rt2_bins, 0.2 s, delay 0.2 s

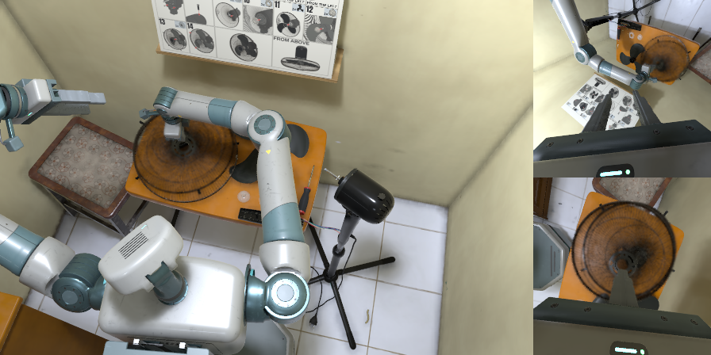R 656 154 834, 12 6 -99, 99 3 12, 0. L 431 225 1354, 49 -50 -71, -8 79 -61, 50. Base. Camera -163 -246 2259, 43 6 -90, 8 -100 -3

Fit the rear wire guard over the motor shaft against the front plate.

0 128 128 128 128 128 128 255 128 128 128 128 128 128 155 128 128 128
